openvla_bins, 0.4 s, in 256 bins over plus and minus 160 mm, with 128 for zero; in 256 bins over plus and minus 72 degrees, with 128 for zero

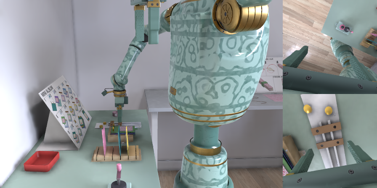R -116 126 1487, 0 97 24, -4 -24 97, 89. L 11 -131 625, 1 97 25, -24 -24 94, 110. Base. Camera 1321, -1 -97 -25

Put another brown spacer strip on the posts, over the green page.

128 145 133 128 128 128 207 128 128 128 128 128 128 255 128 128 128
